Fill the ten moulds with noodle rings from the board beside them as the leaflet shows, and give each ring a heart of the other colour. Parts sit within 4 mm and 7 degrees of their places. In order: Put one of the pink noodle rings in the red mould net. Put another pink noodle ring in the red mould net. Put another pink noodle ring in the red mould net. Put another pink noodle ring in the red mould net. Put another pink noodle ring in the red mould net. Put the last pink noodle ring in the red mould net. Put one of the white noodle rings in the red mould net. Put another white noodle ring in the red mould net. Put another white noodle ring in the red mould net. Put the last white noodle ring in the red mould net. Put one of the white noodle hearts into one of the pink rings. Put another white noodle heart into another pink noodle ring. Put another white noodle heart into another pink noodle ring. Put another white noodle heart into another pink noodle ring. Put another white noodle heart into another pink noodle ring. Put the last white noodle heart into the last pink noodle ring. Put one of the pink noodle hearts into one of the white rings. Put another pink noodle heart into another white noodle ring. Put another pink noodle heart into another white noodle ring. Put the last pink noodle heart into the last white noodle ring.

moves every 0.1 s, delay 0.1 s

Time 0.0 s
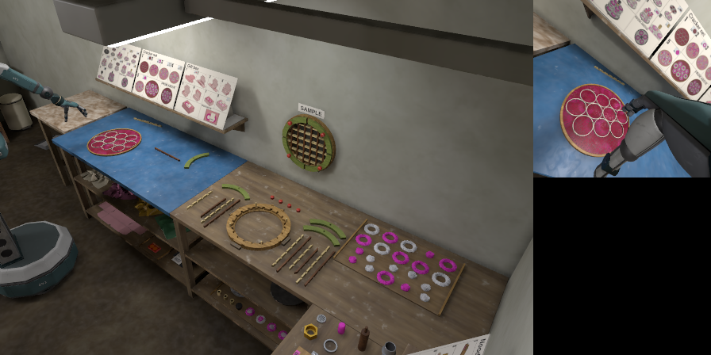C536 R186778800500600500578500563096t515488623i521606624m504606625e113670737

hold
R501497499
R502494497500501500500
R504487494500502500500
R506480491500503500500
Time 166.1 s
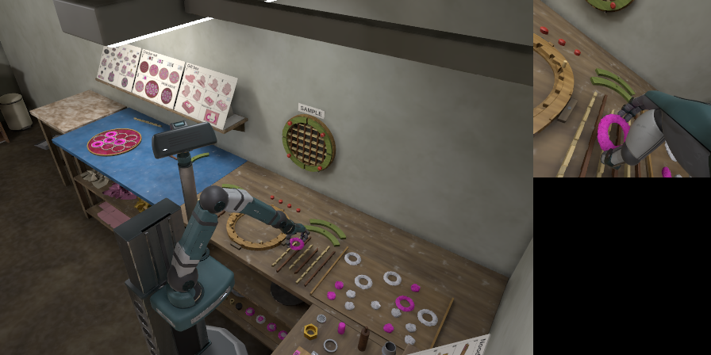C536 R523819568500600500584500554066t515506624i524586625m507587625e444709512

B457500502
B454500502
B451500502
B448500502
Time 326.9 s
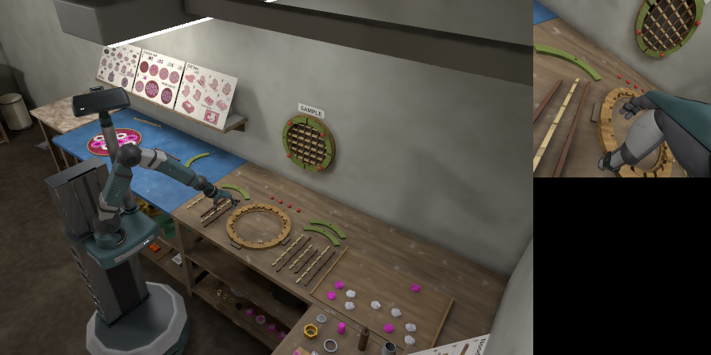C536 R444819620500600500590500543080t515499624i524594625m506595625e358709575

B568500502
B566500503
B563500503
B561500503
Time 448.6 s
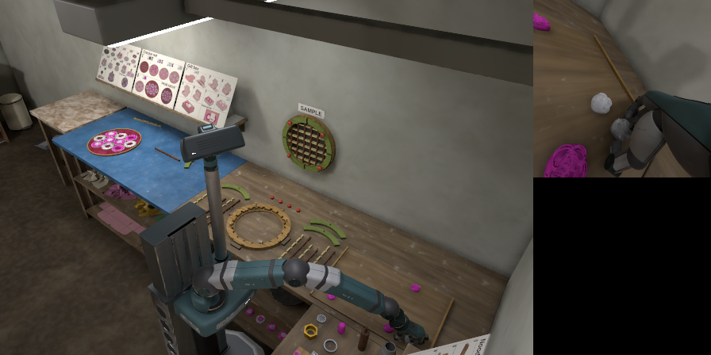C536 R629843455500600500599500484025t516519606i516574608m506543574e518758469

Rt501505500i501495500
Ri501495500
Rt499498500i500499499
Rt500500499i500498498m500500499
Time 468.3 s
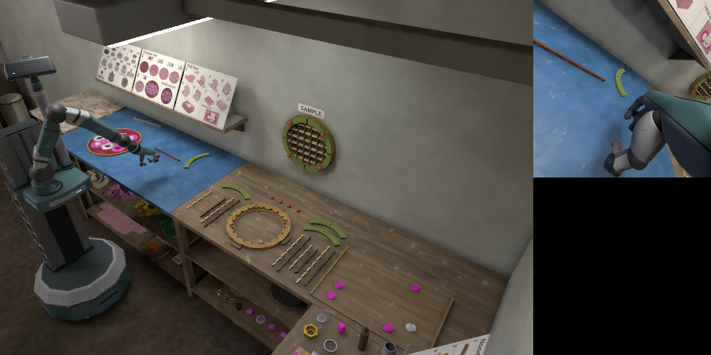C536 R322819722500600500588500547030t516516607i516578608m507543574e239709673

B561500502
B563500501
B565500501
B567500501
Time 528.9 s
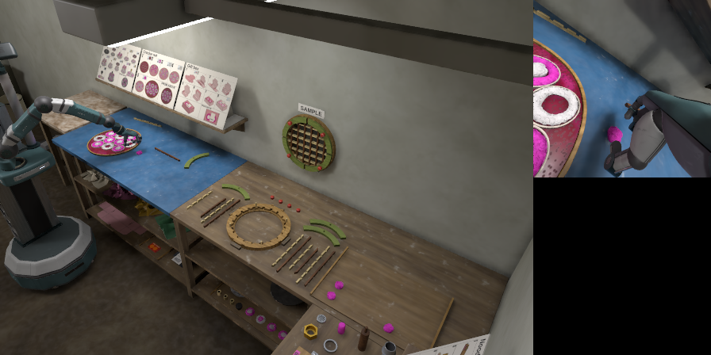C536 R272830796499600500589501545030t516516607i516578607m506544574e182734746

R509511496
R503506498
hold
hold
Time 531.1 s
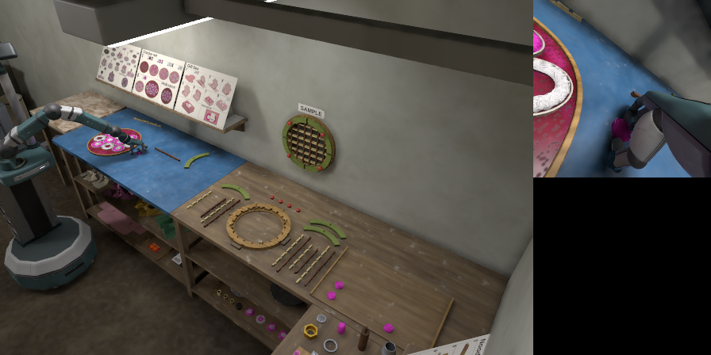C536 R276844795500600500590500544023t516521606i517573608m506544574e187742748

Rt500501500i500498499m501500498
Rt499504499i500496498m501500497
R500497500t500505499
R500491500t501506499i501494499m500500497
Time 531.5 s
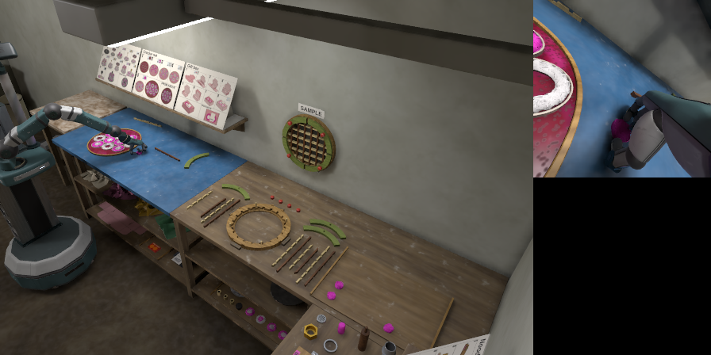C536 R276844795500600500590500544022t516521606i517571607m507544572e186742748

R496483502t501506499m500500497
R491474505500499500500m500500497
R481471511500497500500t500506498m500500497
R467475519500495500500i501494498m500500497
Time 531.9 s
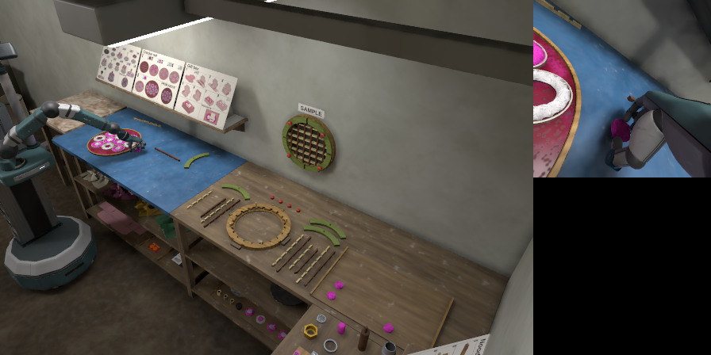C536 R272834798500600500589500546020t517522606i517571608m507544568e182735747

R458482525500493500500
R454488528500492500500m500500497
R452494529500491500500
R451497530500491501500
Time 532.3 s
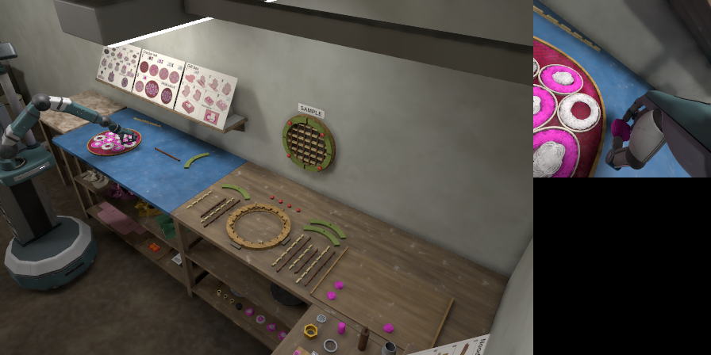C536 R253829808501600500583499556020t517523606i517571608m507544565e171725749

R451499530500491501500t500505499m500501498
R451500531500490501500
R450500530500490501500
R450500530500490500500
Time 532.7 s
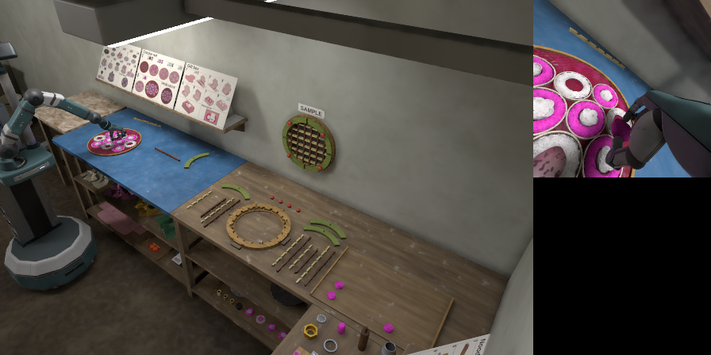C536 R235829819501600500575500566020t517523606i517571608m507545563e162720753

R450500530500490500500
R451500531500490501500
R451501531500490501500
R452503529500490500500
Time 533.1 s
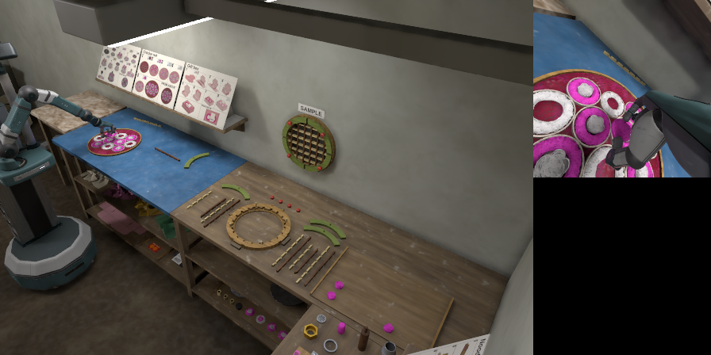C536 R214829831500600500565500576021t517522606i517571608m507545563e154718756

R457504526500491500500
R464505521500492500500
R474506516500495500500
R483507510500497501500
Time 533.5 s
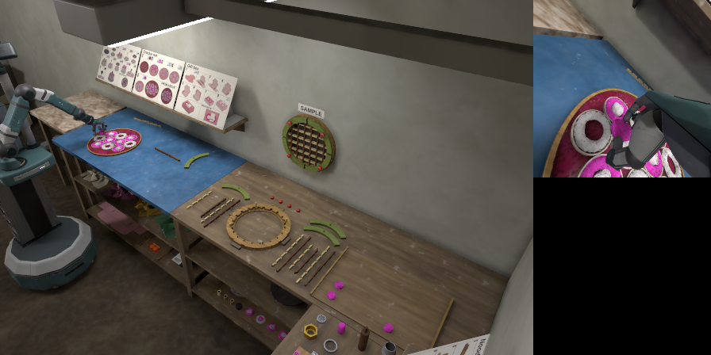C536 R196831841501600500554500584021t517522606i517571608m507545563e149718760

R491506506
hold
hold
R499500500
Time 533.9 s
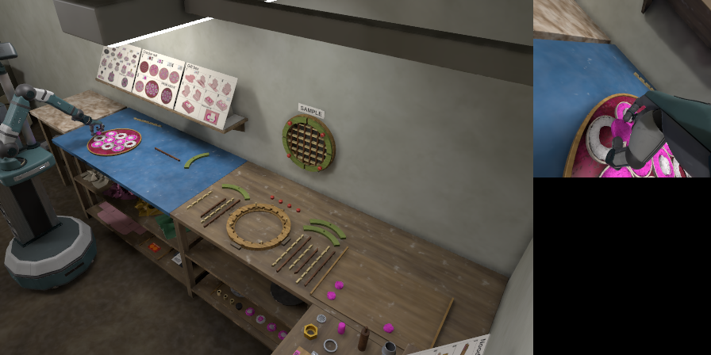C536 R194833842500600500553500585021t517522606i517571608m507545563e149719762

hold
R499503500
R499507500
R499511500
R500513500
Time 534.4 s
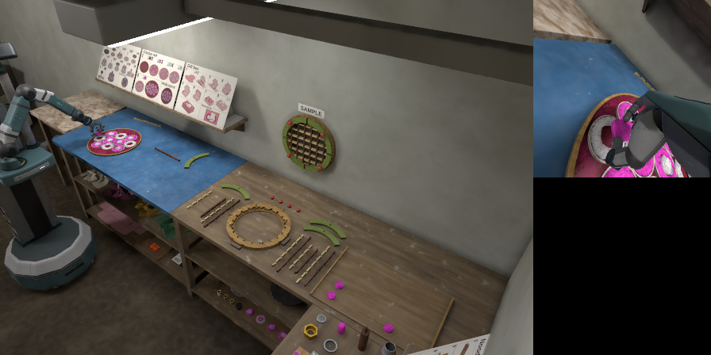C536 R194835842500600500553500585021t517522606i517571608m507545563e149720763

R500512500
R500509500
R500506500
R500504500
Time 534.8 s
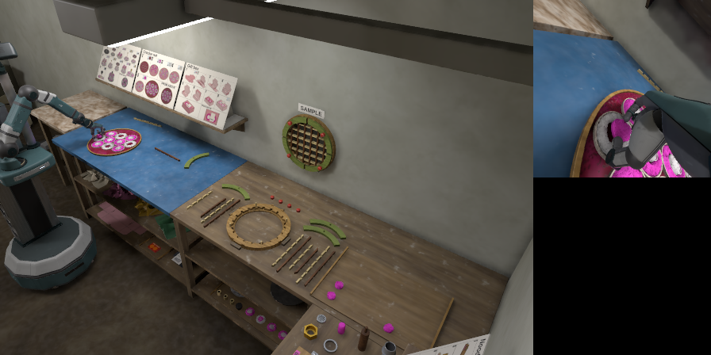C536 R194839842500600500553500585021t517522606i517571608m507545563e151722765

hold
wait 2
Rt500503499i500497499
R500498500t500501500i500499500
R500496500t500498500i500502500
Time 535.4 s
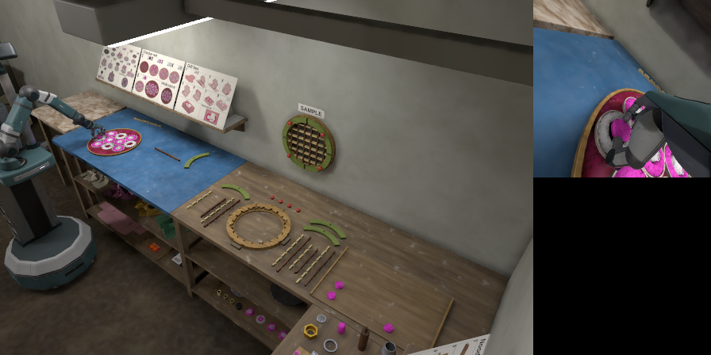C536 R194840843500600500553500585021t517522606i517571608m507545563e151722765

R499494499t499495501i500504500
R499492499t497493501i499507500m500499503
R500487499t498494500i499506499m500499506
R502478497t500497500i499503500m500498507
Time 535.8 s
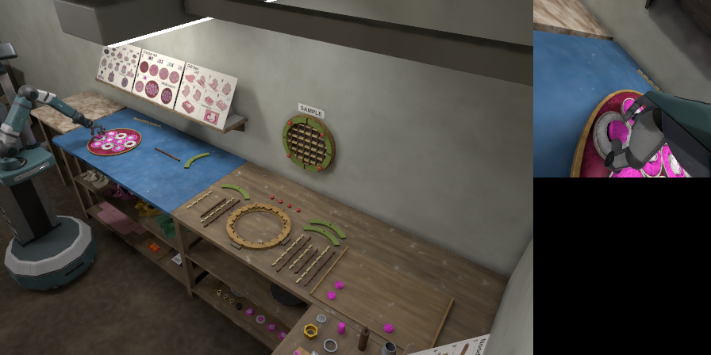C536 R193837842500600500553500585029t515517607i516576608m507544564e149720763

R506470493500501500500m500499507
R513467482500504500500t501501500m500500505
R521470471500507500500
R527477463500509500500m500500502
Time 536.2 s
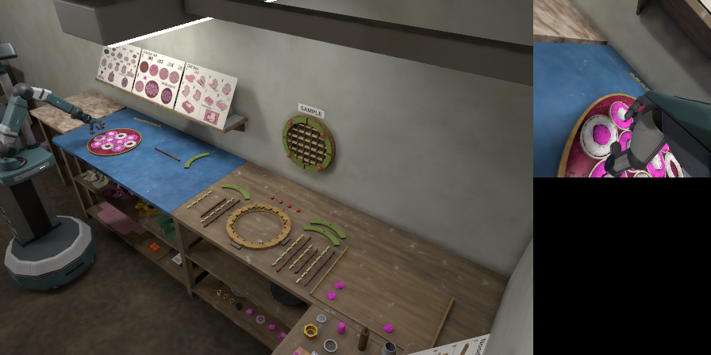C536 R198825837500600500556500583030t516516607i516578608m507543573e147713754

R530485458500510500500
R532492456499510500500
R533496455499511500500
R534499454500511500500
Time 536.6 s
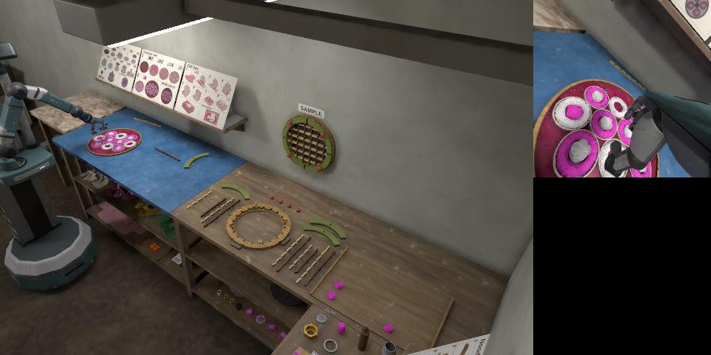C536 R210819820500600500568500574029t516516607i516578608m507543574e148710745

R534500453500511500500
R534500454500511500500
R533500454499511500500
R533500455499511500500
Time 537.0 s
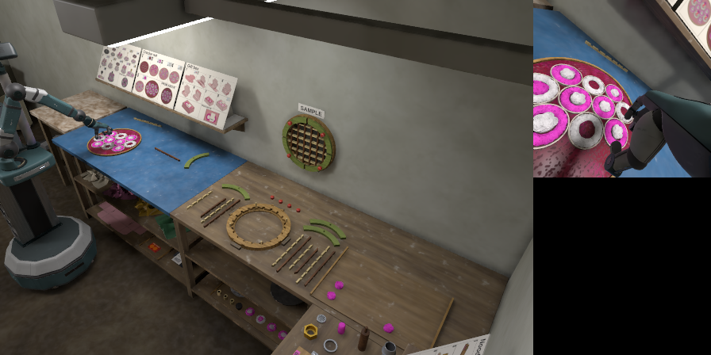C536 R224819801500600500579500561029t516516607i516578608m507543574e151709739

R531500457500511500500
R526501463500509500500
R521500470500507499500
R515500479500505499500
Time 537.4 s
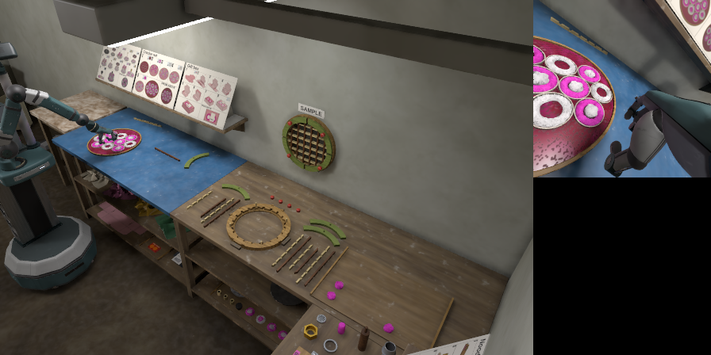C536 R236819785500600500588500548029t516516607i516578608m507543574e155709735

R510500486
R505500492499501500500
hold
hold
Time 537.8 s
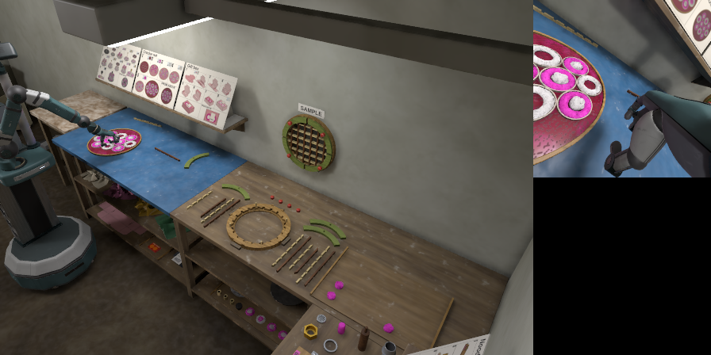C536 R240819780500600500589500545029t516516607i516578608m507543574e156709734

hold
hold
B503500499
B508500499
B515500500
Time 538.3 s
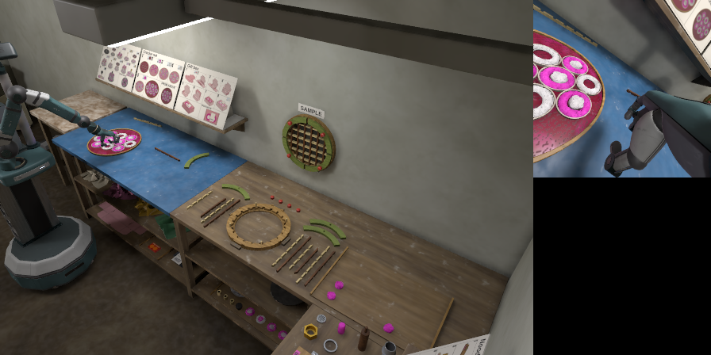C536 R241819779500600500589500545029t516516607i516578608m507543574e157709733

B522500500
B528500500
B533500500
B538500500
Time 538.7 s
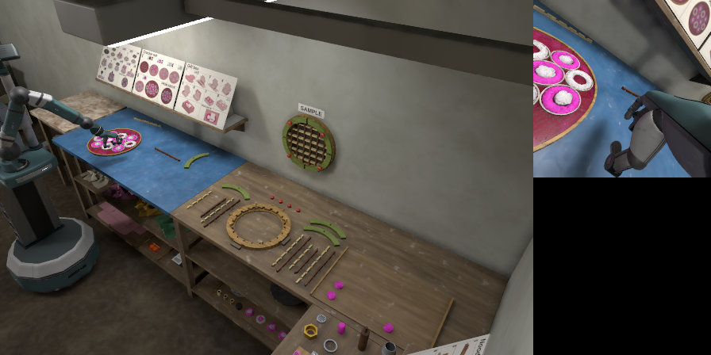C536 R251819772500600500589500545029t516516607i516578608m507543574e166709726

B544500499
B549500499
B553500499
B558500499
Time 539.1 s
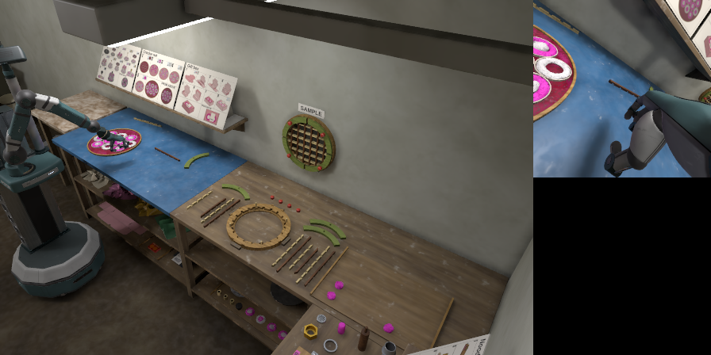C536 R265819762500600500589500545029t516516607i516578608m507543574e183709713

B562500499
B565500500
B567500500
B569500499
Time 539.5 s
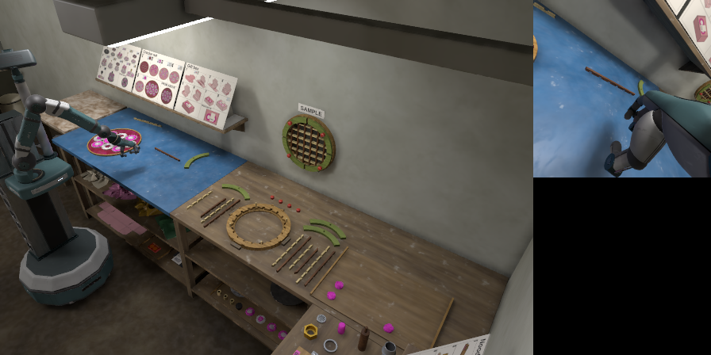C536 R287819745500600500589500545029t516516607i516578608m507543574e205709697

B571500499
B573500499
B574500499
B573500499
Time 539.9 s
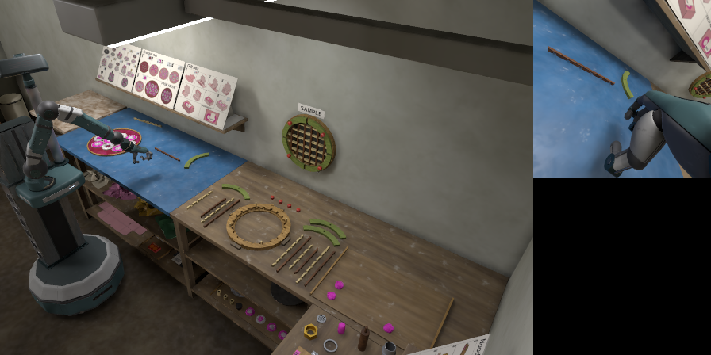C536 R312819726500600500590500545029t516516607i516578608m507543574e231709678

B573500499
B572500499
B571500499
B568500499
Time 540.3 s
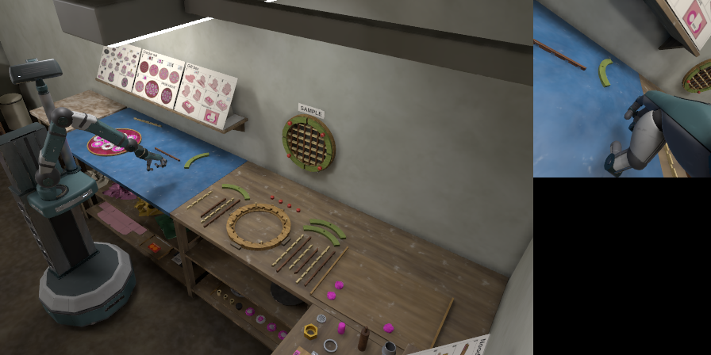C536 R341819705500600500590500544029t516516607i516578608m507543574e256709659

B566500499
B563500499
B559500499
B555500500
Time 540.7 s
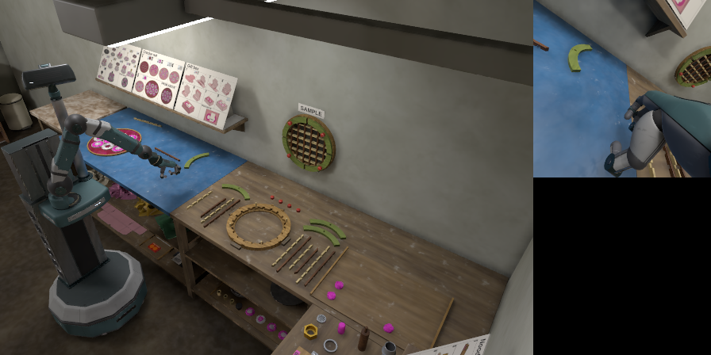C536 R363819688500600500590500544029t516516607i516578608m507543574e278709642

B552500500
B547500500
B541500499
B535500499
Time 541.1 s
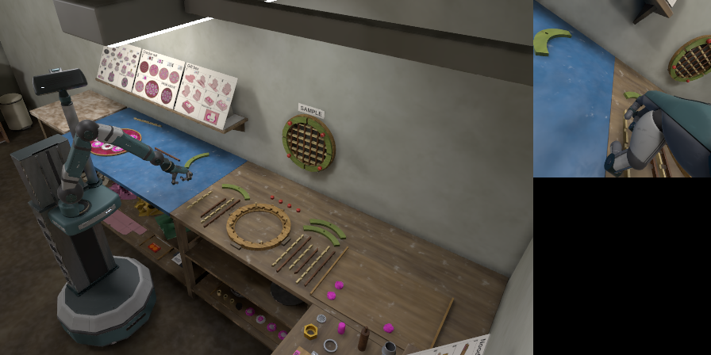C536 R379819675500600500590500544029t516516607i516578608m507543574e294709629

B530500500
B525500500
B518500500
B512500500
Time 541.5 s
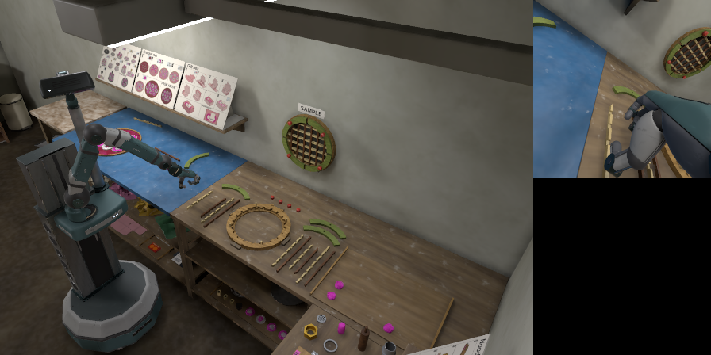C536 R388819668500600500590500544029t516516607i516578608m507543574e303709623

B506500500
B504500500
B506500500
B512500500
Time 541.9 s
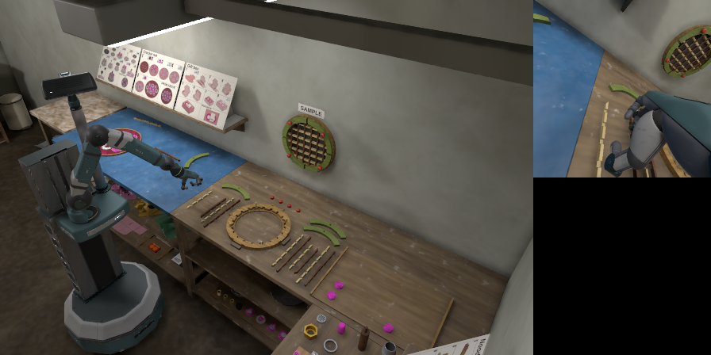C536 R390819667500600500590500544029t516516607i516578608m507543574e305709621

B519500500
B526500500
B531500500
B536500500
